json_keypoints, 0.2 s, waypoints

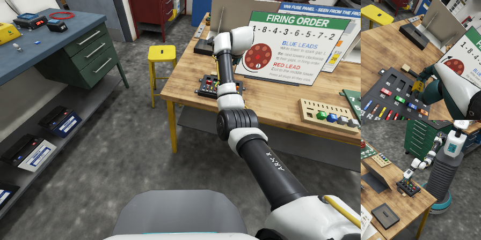R 719 -240 104, 0 0 -100, 95 -31 0, 23, tips 15 28 124, 24 66 125, 6 67 125, -10 43 56, -22 42 51. Base. Camera 103 -4 531, 59 -1 -81, -1 -100 0
{"arm": {"points": [719.1, -240.3, 224.0, 698.3, -233.0, 104.0, 739.6, -246.5, 104.0], "thumb": [15.0, 28.3, 124.1], "index": [23.9, 66.4, 125.4], "middle": [6.3, 67.1, 124.9], "ring": [-10.0, 42.8, 55.8], "little": [-22.1, 41.6, 50.5]}, "base": [0.0, 0.0, 0.000]}

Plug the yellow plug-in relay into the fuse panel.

{"arm": {"points": [719.8, -240.6, 196.8, 706.1, -235.6, 76.9, 733.4, -244.5, 76.8], "thumb": [16.1, 41.1, 120.5], "index": [22.9, 59.6, 123.5], "middle": [6.1, 61.9, 123.2], "ring": [-10.1, 42.1, 56.0], "little": [-21.4, 40.8, 51.0]}, "base": [-0.6, -0.7, 0.000]}
